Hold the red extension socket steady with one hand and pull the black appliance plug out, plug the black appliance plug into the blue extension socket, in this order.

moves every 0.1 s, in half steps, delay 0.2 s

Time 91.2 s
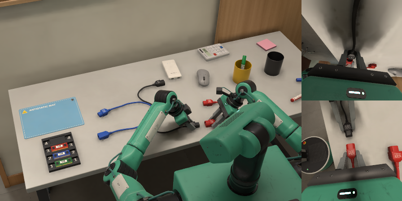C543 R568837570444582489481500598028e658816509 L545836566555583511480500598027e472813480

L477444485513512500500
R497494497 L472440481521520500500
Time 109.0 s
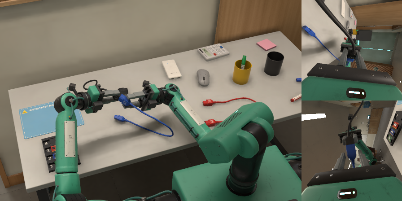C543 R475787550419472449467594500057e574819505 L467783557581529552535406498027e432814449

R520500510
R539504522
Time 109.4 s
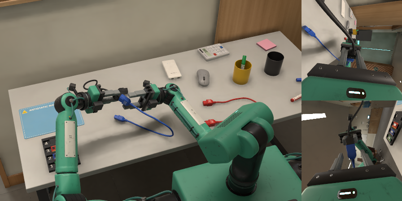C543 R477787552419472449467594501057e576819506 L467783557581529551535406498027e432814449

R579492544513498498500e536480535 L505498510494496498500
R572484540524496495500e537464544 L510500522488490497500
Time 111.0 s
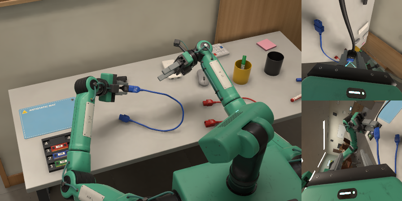C543 R510772571421511439478587544057e595798528 L474796581561557555504429570027e439804466

L505532512471480494500
L505534510471480494500
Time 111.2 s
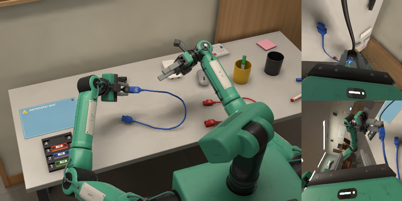C543 R510772571421511439478586545057e595798528 L475799583559561553499435576027e440802469

L506534508471480494500
L507534506473480494500
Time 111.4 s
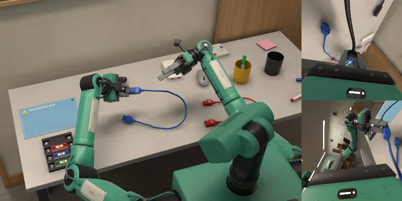C543 R510772571421511439478586545057e595798528 L475803584556565550492444582027e441801470

L505536506470480495500
L503536505470480495500
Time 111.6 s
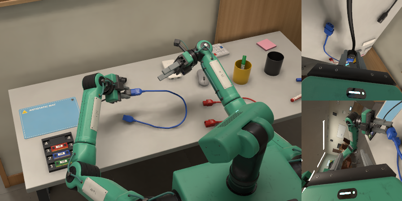C543 R510772571421511439478586545057e595798528 L476807585554569547484454587027e443800472

L503536503471480494500
L504536501471480494500e527492522
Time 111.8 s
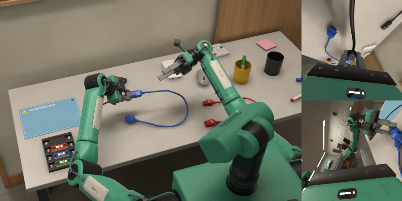C543 R510772571421511439478586545057e595798528 L476811586552574543477464590027e445799474

L504534499470480495500e529492523
L503534497470480495500
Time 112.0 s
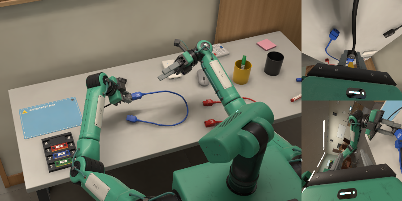C543 R510772571421511439478586545057e595798528 L476816587551578537467477592027e447798476

L503534497473480494500
L501534498474482495500
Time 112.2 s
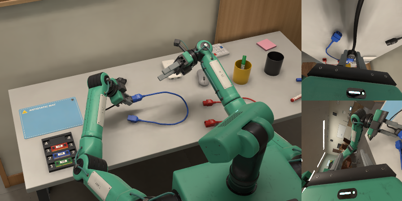C543 R510772571421511439478586545057e595798528 L476820587550581532460489591027e449798478

L502538499484488497500
L502540499
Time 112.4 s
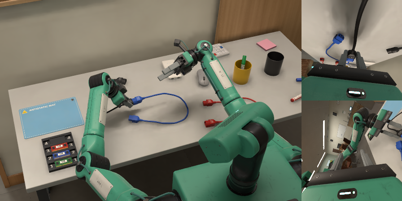C543 R510772571421511439478586545057e595798528 L476823587550582529455496589027e451797480

L501540496500498500500
L501534498
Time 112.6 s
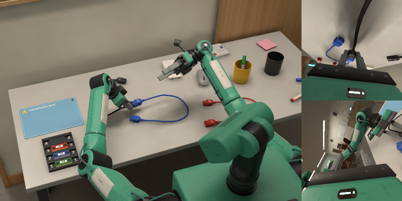C543 R510772572421511439478586545057e595798528 L477829587549583527452501587027e452798480

L502526499500500500500
L502516499
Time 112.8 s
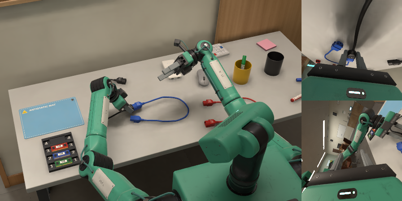C543 R510772571421511439478586545057e595798528 L476832587549583527451501587027e453799479

hold
hold
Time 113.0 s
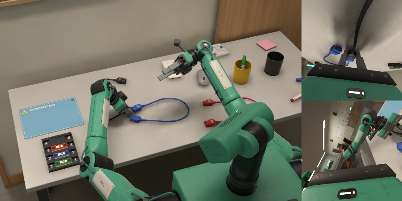C543 R510772571421511439478586545057e595798528 L477835587549583526451501587027e453800480

R501498496
hold
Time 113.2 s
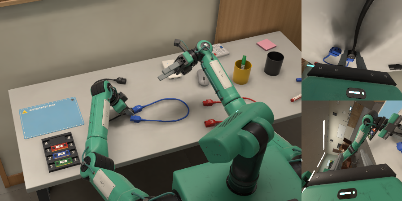C543 R510772571421511439478586545057e595798528 L477836587549583527451501587027e453800479

L501500496
hold
L499500498
hold
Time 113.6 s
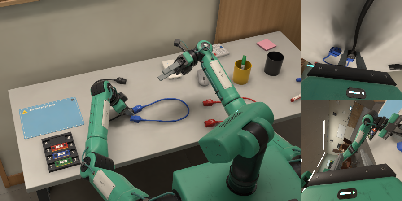C543 R510772571421511439478586545057e595798528 L477836587549583527451501587027e453800479

hold
hold
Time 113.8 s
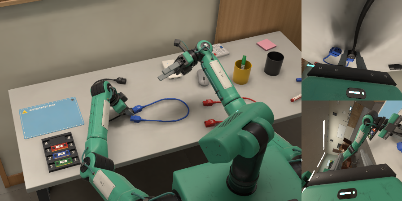C543 R510772571421511439478586545057e595798528 L476836587550583527452501587027e453800479

L501500496498500501514
L501500496498500501513
hold
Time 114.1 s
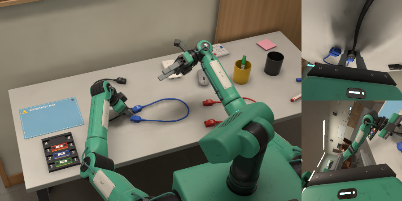C543 R510772571421511439478586545057e595798528 L476836587550583527452501588027e453800479

hold
L497490497
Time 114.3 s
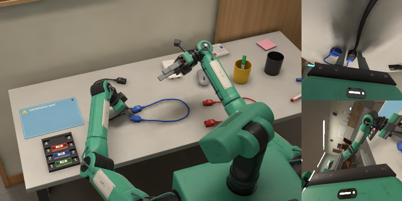C543 R510772571421511439478586545057e595798528 L476836587549583526452501587040e453800480

L490474493
L481450488
